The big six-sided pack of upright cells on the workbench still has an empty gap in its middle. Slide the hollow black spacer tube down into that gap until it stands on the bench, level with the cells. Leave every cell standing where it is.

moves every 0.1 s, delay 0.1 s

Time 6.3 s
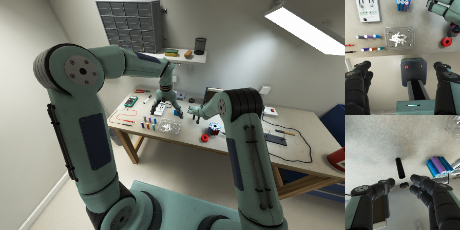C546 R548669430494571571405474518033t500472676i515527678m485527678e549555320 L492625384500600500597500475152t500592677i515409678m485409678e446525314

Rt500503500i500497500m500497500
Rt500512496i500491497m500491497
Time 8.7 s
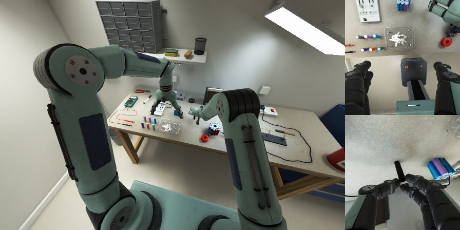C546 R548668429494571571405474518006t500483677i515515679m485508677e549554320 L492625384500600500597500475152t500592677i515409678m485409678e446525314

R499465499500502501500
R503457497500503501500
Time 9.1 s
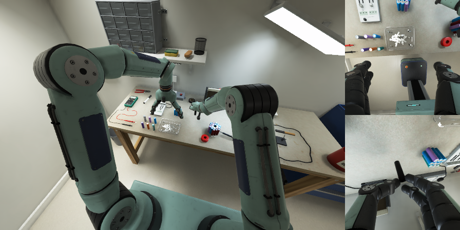C546 R550651428496570571406473522006t500483677i515515679m485508677e553544311 L492625384500600500597500475152t500592677i515409678m485409678e446525314

R530477471499505501500
R538491464500505501500
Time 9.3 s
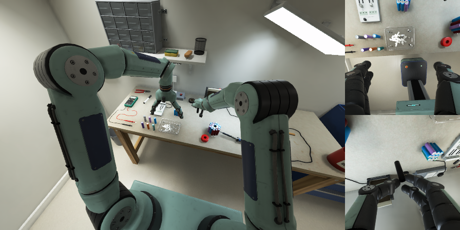C546 R555645422498570571407472525006t500483677i515515679m485508677e556538306 L492625384500600500597500475152t500592677i515409678m485409678e446525314

R541498462500505501500
R541500462500506501500
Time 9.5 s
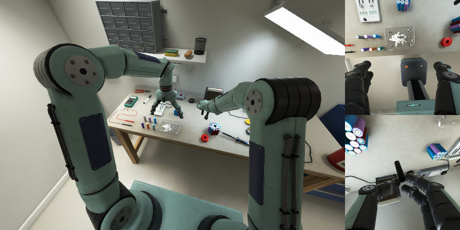C546 R564645414500570572409471529006t500483677i515515679m485508677e558534301 L492625384500600500597500475152t500592677i515409678m485409678e446525314

R541501462500506501500
R537502465499505501500i500494498
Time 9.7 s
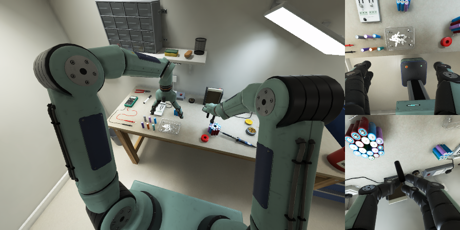C546 R573645406503570572410470532006t500483676i515515679m485508677e561531297 L492625384500600500597500475152t500592677i515409678m485409678e446525314

R532505470499504500500
R523509480
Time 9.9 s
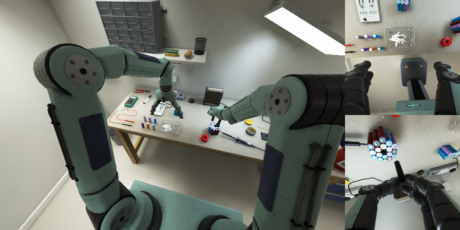C546 R580645400504570571411470535006t500483677i515515679m485508677e564529294 L492625384500600500597500475152t500592677i515409678m485409678e446525315

R512512489500501500500
R506510495
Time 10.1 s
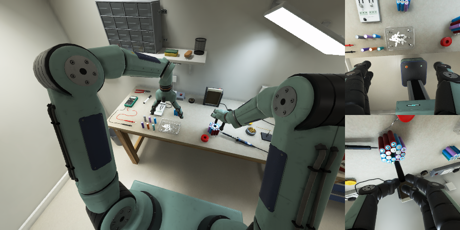C546 R583648397505570571412470536006t500483677i515515679m485508677e565530294 L492625384500600500597500475152t500592677i515409678m485409678e446525314

Re503502502
hold
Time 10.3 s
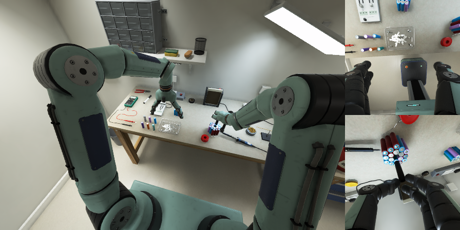C546 R583649396505570571412470536006t500483677i515515679m485508677e565530295 L492625384500600500597500475152t500592677i515409678m485409678e446525314

hold
R500501500
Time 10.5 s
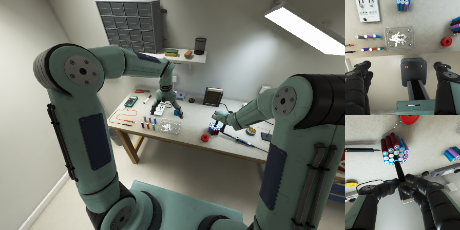C546 R583649396505570571412470536006t500483677i515515679m485508677e566530295 L492625384500600500597500475152t500592677i515409678m485409678e446525314

R500506500499502502500
R499511500499504503500
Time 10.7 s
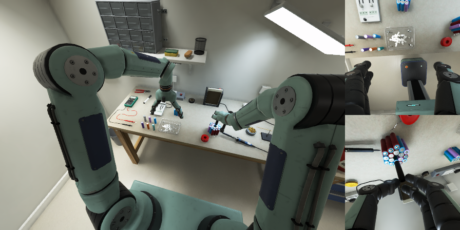C546 R583650396505570571412469537006t500483677i515515679m485508677e566530295 L492625384500600500597500475152t500592677i515409678m485409678e446525314

R499511500500503503500
R499507500
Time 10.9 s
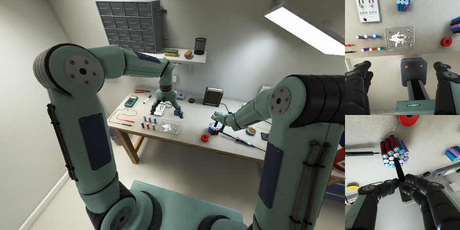C546 R583653396505571571414467539006t500483677i515515679m485508677e565532297 L492625384500600500597500475152t500592677i515409678m485409678e446525314

hold
R500501500
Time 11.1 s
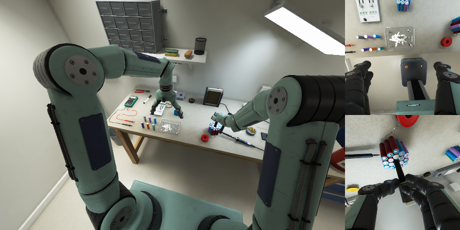C546 R583653396505571571414467539006t500483677i515515679m485508677e565532298 L492625384500600500597500475152t500592677i515409678m485409678e446525314

hold
hold
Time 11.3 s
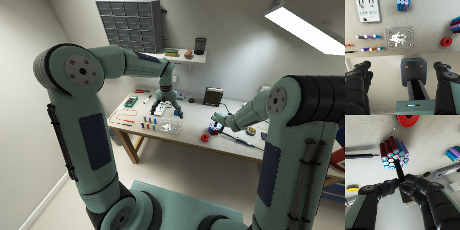C546 R583654396505571571414467539006t500483677i515515679m485508677e565532298 L492625384500600500597500475152t500592677i515409678m485409678e446525314

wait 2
R500501500
R500502500
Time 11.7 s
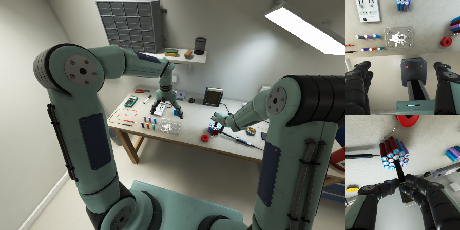C546 R583654396505571571414467539006t500483677i515515679m485508677e565532298 L492625384500600500597500475152t500592677i515409678m485409678e446525314

R500502500
R500502500
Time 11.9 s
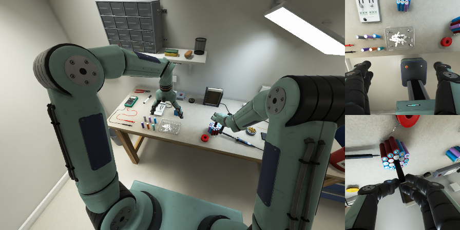C546 R583654396505571571414467539006t500483677i515515679m485508677e565532298 L492625384500600500597500475152t500592677i515409678m485409678e446525314

R500503500
R500504500
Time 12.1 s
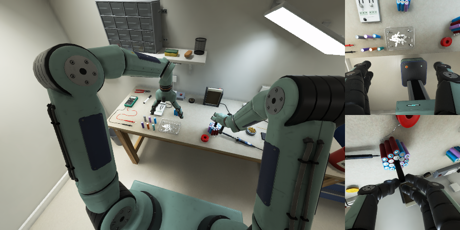C546 R583655397505571571414467539006t500483677i515515679m485508677e565533299 L492625384500600500597500475152t500592677i515409678m485409678e446525314

R500504500
R500504499
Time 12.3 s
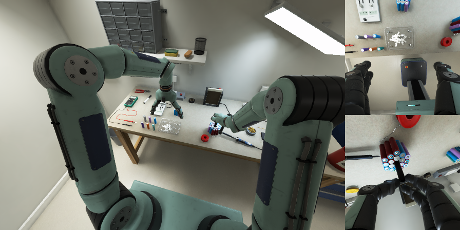C546 R583655397505571571414467539006t500483677i515515679m485508677e565533299 L492625384500600500597500475152t500592677i515409678m485409678e446525314

R500505499
R500506500
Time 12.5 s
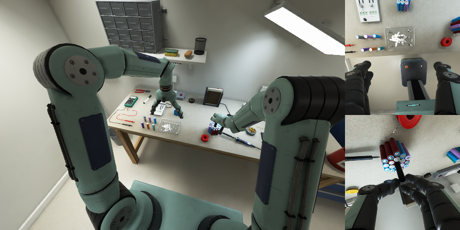C546 R583656396505571571414467539006t500483677i515515679m485508677e564534300 L492625384500600500597500475152t500592677i515409678m485409678e446525314

R500506500
R500506500
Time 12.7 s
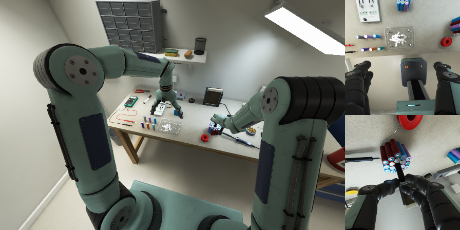C546 R583658396505571571414467539006t500483677i515515679m485508677e564534301 L492625384500600500597500475152t500592677i515409678m485409678e446525314

R500506500
R500505500
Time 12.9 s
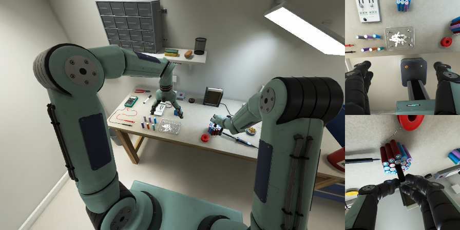C546 R583659396505571571414467539006t500483677i515515679m485508677e564535302 L492625384500600500597500475152t500592677i515409678m485409678e446525314

R500505500
R500506500
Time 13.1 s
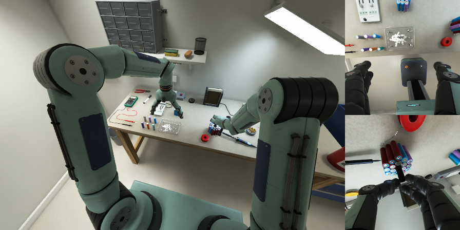C546 R583660396505571571414467539006t500483677i515515679m485508677e564536303 L492625384500600500597500475152t500592677i515409678m485409678e446525314

R500506500
R500506500
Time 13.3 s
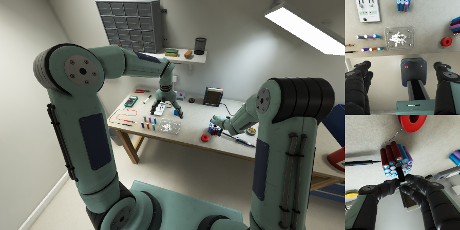C546 R583661396505571571414467539006t500483677i515515679m485508677e563537304 L492625384500600500597500475152t500592677i515409678m485409678e446525314

R500505500
R500505500
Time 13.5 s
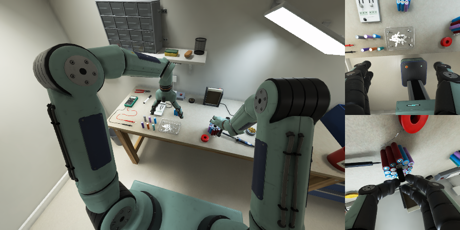C546 R583663396505571571414467539006t500483677i515515679m485508677e563537305 L492625384500600500597500475152t500592677i515409678m485409678e446525314

R500505500
R500505500
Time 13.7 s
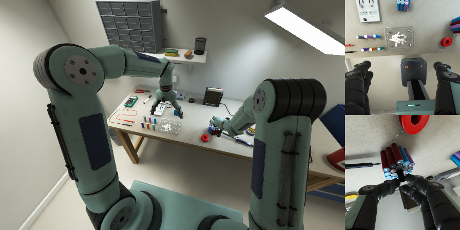C546 R583664397505571571414467539006t500483677i515515679m485508677e563538306 L492625384500600500597500475152t500592677i515409678m485409678e446525314

R500504500
hold
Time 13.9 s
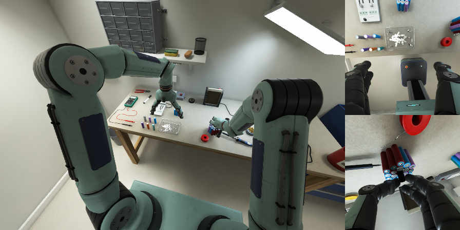C546 R583665397505571571414467539006t500483677i515515679m485508677e563539306 L492625384500600500597500475152t500592677i515409678m485409678e446525314

hold
hold
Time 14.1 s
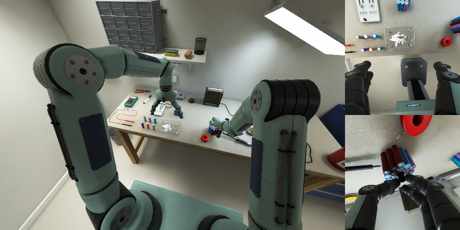C546 R583665397505571571414467539006t500483677i515515679m485508677e563539306 L492625384500600500597500475152t500592677i515409678m485409678e446525314

Rt500501500i500497499
R500498500t500500501i500499500
Rt500499500i500501500m500501500
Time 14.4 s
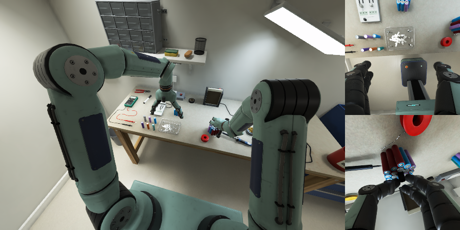C546 R583665397505571571414467539006t500483677i515515679m485508677e563539306 L492625384500600500597500475152t500592677i515409678m485409678e446525314

R500498500
R500497500t500499499i500501500m500502500
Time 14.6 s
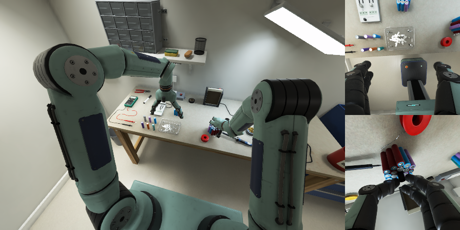C546 R583665397505571571414467539008t500482677i515516679m485508677e563538306 L492625384500600500597500475152t500592677i515409678m485409678e446525314

R500495500i500501500m500502500
R500491499t500495499i500505499m500506500
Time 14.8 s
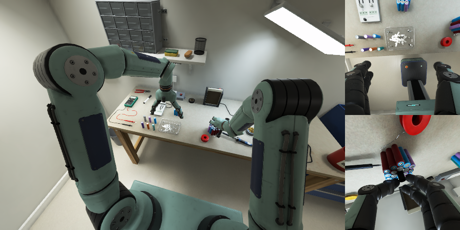C546 R583664397505570571414467539009t500481677i515517679m485509677e563538305 L492625384500600500597500475152t500592677i515409678m485409678e446525314

R500485498t500492500i500507499m500513500
R500475495t500490500i500509499m500516500
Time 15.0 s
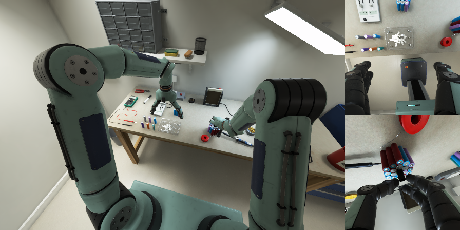C546 R583662396505571571414467539014t500479676i515519679m485512677e564536303 L492625384500600500597500475152t500592677i515409678m485409678e446525314

R499467491t500489501i500510500m500515501
R498463485t500493500m500510501
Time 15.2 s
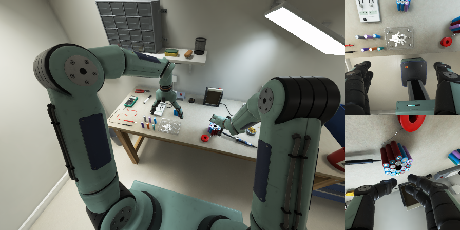C546 R583656395505570571414467539029t500472676i515525678m485523677e565531297 L492625384500600500597500475152t500592677i515409678m485409678e446525314

R498464479t500497500
R499472478
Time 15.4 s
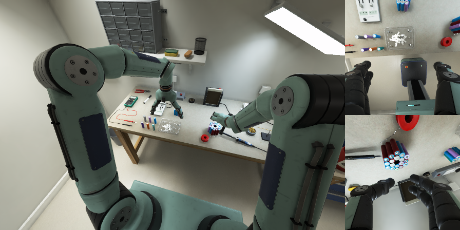C546 R582648392505570571414467539039t500467677i515529678m485529678e566526289 L492625384500600500597500475152t500592677i515409678m485409678e446525314

R499481481t500501500
R499491489m500501500
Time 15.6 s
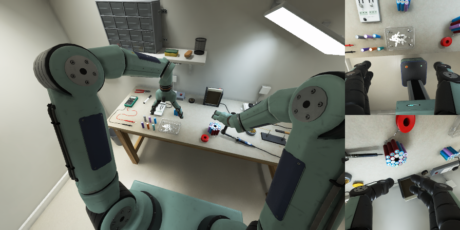C546 R582642387505570571414467539040t500467677i515530678m485530678e567523283 L492625384500600500597500475152t500592677i515409678m485409678e446525315

R499497496
hold
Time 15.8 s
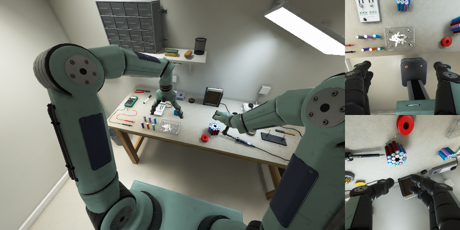C546 R582641385505570571414467539040t500468677i515530678m485530678e567523281 L492625384500600500597500475152t500592677i515409678m485409678e446525314

hold
hold
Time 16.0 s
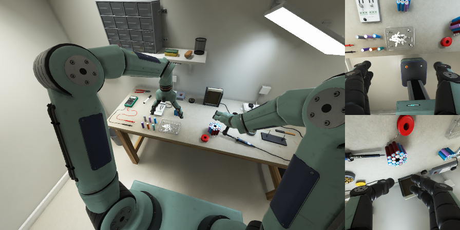C546 R582641385505571571414467539040t500468677i515530678m485530678e567523281 L492625384500600500597500475152t500592677i515409678m485409678e446525314

hold
hold
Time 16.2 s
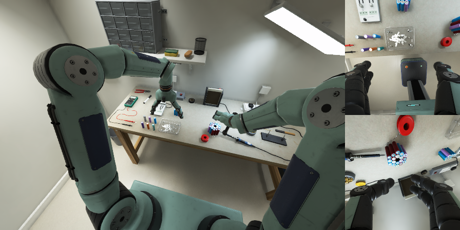C546 R582641385505571571414467539040t500468677i515530678m485530678e567523281 L492625384500600500597500475152t500592677i515409678m485409678e446525314

hold
hold
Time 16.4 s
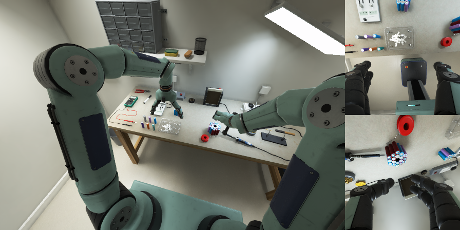C546 R582641385505571571414467539040t500468677i515530678m485530678e567523281 L492625384500600500597500475152t500592677i515409678m485409678e446525314

hold
hold
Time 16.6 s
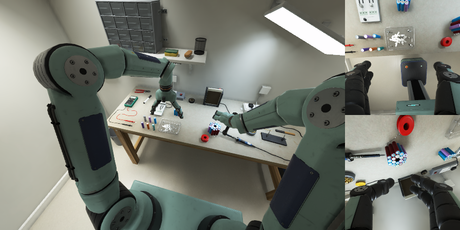C546 R582641385505571571414467539040t500468677i515530678m485530678e567523281 L492625384500600500597500475152t500592677i515409678m485409678e446525314

done
